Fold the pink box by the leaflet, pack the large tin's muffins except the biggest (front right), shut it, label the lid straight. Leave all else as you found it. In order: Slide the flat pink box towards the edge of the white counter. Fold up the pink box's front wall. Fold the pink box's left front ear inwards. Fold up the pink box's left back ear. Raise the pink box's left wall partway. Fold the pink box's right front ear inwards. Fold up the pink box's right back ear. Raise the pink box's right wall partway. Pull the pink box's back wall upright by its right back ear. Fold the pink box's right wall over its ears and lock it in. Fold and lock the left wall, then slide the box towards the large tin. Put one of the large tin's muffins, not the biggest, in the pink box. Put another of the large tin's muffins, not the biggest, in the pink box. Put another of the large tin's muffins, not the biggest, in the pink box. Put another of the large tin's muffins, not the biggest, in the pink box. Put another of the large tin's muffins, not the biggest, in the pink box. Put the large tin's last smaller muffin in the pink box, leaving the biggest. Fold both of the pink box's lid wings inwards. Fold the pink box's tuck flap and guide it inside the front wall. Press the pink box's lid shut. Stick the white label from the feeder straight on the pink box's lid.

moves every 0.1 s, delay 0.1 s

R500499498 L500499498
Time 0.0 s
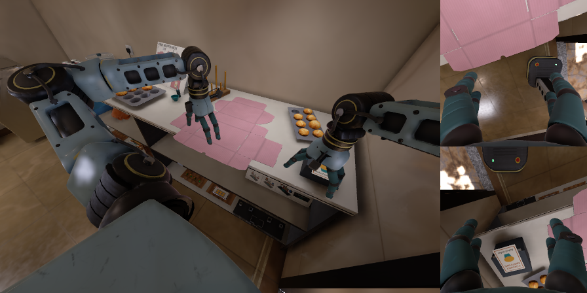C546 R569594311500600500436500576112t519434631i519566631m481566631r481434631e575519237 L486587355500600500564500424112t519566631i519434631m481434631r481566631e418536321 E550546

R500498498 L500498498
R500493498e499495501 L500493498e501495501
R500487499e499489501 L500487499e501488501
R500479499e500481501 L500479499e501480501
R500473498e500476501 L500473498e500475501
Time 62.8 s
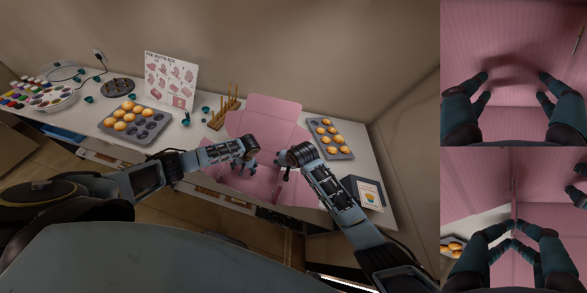C555 R574649331515590541406500535000t518495630i519507630m481501628r481490628e594606240 L531670335503600507406500535081t519548631i519451631m481452631r481548631e461601300 E518555

R486517483
R491516491
R496512497
hold
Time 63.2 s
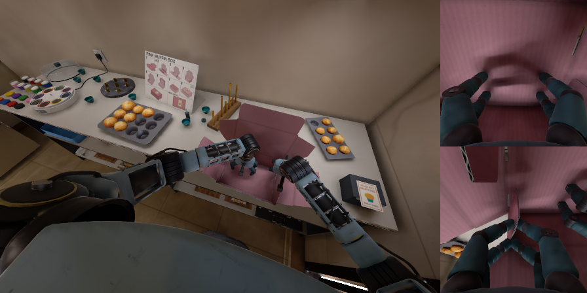C555 R569653326517587546406500535000t519495630i519508631m481501628r481490628e595608233 L531670335503600508406500535081t518548631i519451631m481452631r481548631e461601300 E518555

hold
hold
hold
L500484500t500494500i500506500m500505500r500494500
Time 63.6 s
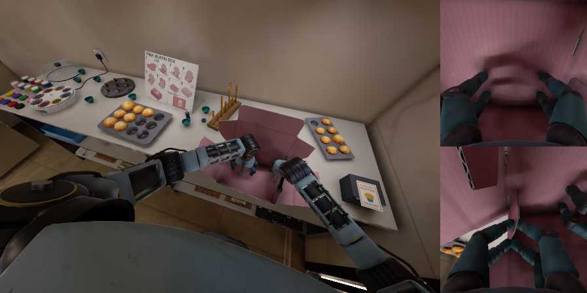C555 R569653326517587547406500535000t519495630i519508631m481501628r481490628e595609233 L531670336503600508406500535081t518548631i519451631m481452631r481548631e461601300 E518555

L502463499t500488500i500511500m500511500r500488500
L502443499t500488500i500511500m500511500r500488500
L498437497t500488500i500511500m500511500r500488500
L487443497499500500500t500495500i500511500m500511500r500490500
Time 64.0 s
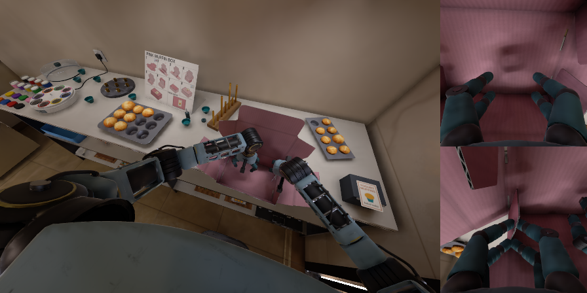C555 R569653326517587547406500535000t519496630i519508631m481501628r481490628e595609232 L532658335503600508406500535059t518537631i519461632m481461631r481538631e460600302 E518555

L473454499498500501500t500495500i500505500m500505500r500495500
L457468500496500502500t500496500i500505500m500505500r500496500
L447479502495500502500t500495499i500506499m500506499r500494499
L446493506494500503500t500490498i500516497m500516497r500485497
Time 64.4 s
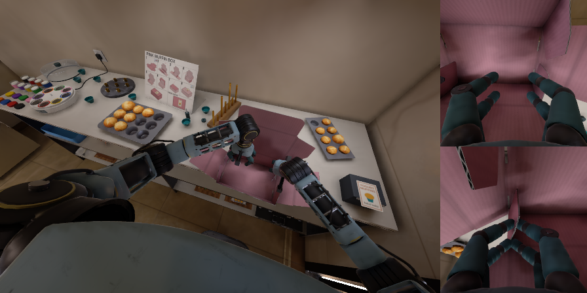C555 R569653326517587547406500535000t519496630i519508631m481501628r481490628e594609233 L523644334503600506406500535045t518530631i519469632m481469631r481531631e452598305 E518555

L452503509494500503500t500499500i500501500m500501500r500499500
L467507508495500502500t500502501i500497500
hold
hold
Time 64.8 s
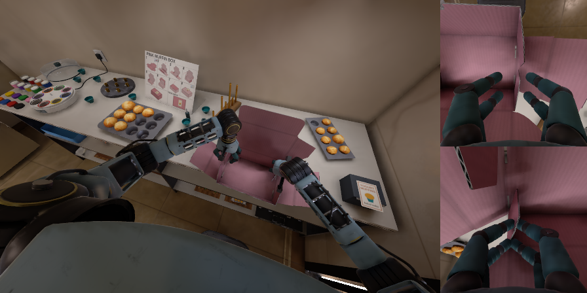C555 R570653326517587546406500535000t519495630i519508631m481501627r481490628e595609232 L509644336501600501406501535040t518528631i519472631m481472631r481527631e440598305 E518555

hold
hold
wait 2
L500501502
hold
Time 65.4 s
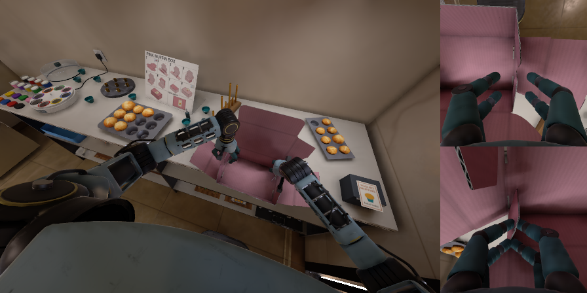C555 R569653326517587546406500535000t519495630i519508631m481501627r481490628e595609232 L508644336500600500406500535041t518528631i519471631m481471631r481528631e439598305 E518555

L500501502
hold
hold
L500512501
L499523501500501500500
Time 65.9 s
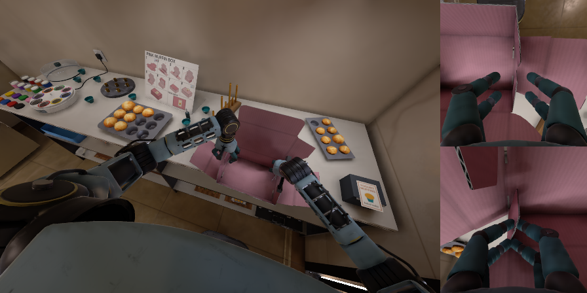C555 R569653326517587546406500535000t519495630i519508631m481501627r481490628e595609232 L508644337501600500406500535041t518528631i519471631m481471631r481528631e439598305 E518555

L498532500
L498535500500502500500
L498535500500502500500
L498534501500502500500
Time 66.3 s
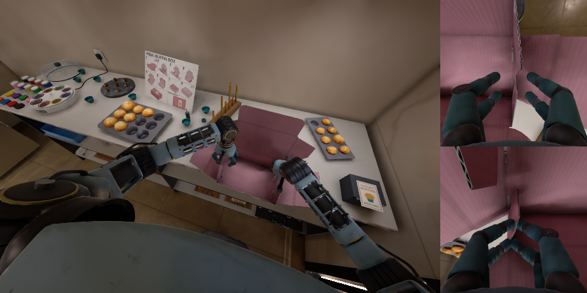C555 R569653326517587546406500535000t519495630i519508631m481501627r481490628e595609232 L508655337500600500407500536041t518528631i519471631m481471631r481528631e440600303 E518555

L499524500
L499513501
hold
Lt500495500i500505500m500505500r500495500
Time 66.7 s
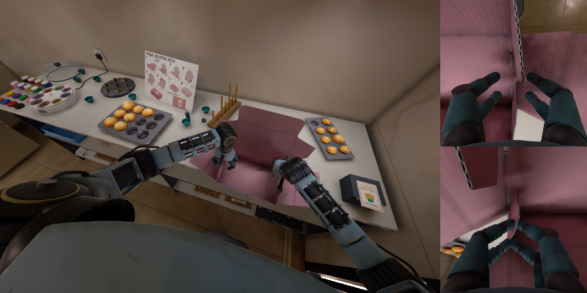C555 R569653326517587546406500535000t519495630i519508631m481501627r481490628e595609232 L507661337500600500407500537041t518528631i519471631m481471631r481528631e440601302 E518555

hold
Lt500495500m500505500
Lt500495500i500505500m500506500r500495500
Lt500495500i500504500m500505500r500495500
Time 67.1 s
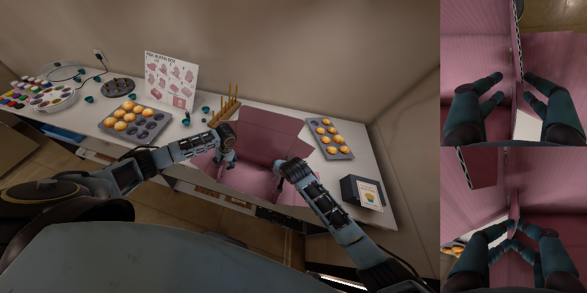C555 R569653326517587546406500535000t519495630i519508631m481501627r481490628e595609232 L507661337500600500407500537032t518523631i519476631m481476631r481524631e440601302 E518555

Lt500494500i500504500m500505500
Lt500495500i500504500m500505500r500496500
Lt500495500i500504500m500505500r500496500
Lt500494500i500504500m500505500r500496500
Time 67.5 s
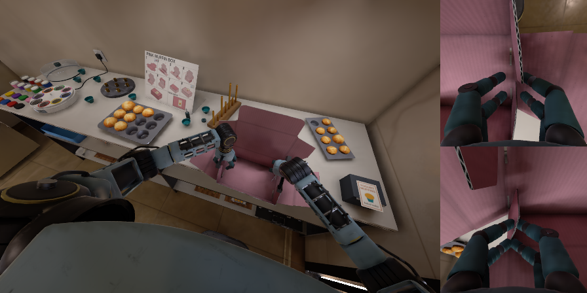C555 R569653326517587546406500535000t519495630i519508631m481501627r481490628e595609232 L507661337500600500407500537020t518517631i519480631m481482631r481519631e440601302 E518555

Lt500494500i500504500m500505500r500496500
Lt500494500i500504500m500505500r500496500
Lt500494500i500504500m500505500r500496500
Lt500494500i500504500m500505500r500496500
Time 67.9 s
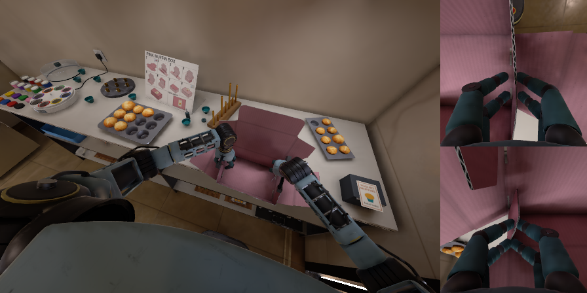C555 R569653326517587546406500535000t519495630i519508631m481501627r481490628e595609232 L507661337500600500407500537007t518509631i519485631m481488631r481514631e440601302 E518555

Li500504500m500505500r500496500
L501501500i500504500m500505499r500496500
L502505501502500499500i500499500m500505499r500496500
L504508501503500499500t500494497i500507497m500507496r500494497
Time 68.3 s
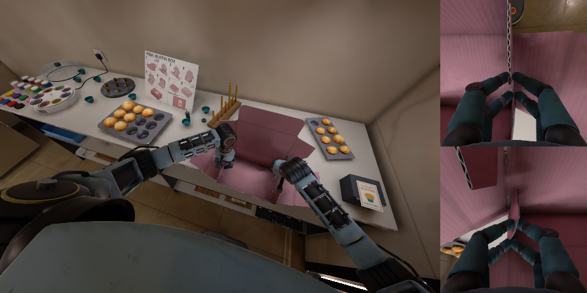C555 R569653326517587546406500535000t519495630i519508631m481501627r481490628e595609232 L508662337500600500407500537000t518505632i519489631m481493631r481510631e440601302 E518555

L506511501505500498500t500489494i500515493m500514493r500486493
L507512501505500498500t500485492i500522489m500519489r500480489
L507514502506500497500t500487493
R500507504 L506516503506500497500
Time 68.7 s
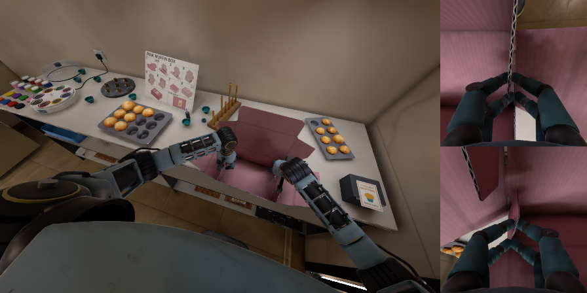C555 R569653326517587547406500535000t519495630i519508631m481501628r481490627e595609233 L510664337503600506407500537000t518502630i519490630m481496629r481508630e440602301 E518555

L506518504507500497500
L505518505506500498500
Rr500515494 L503515503504500498500
hold
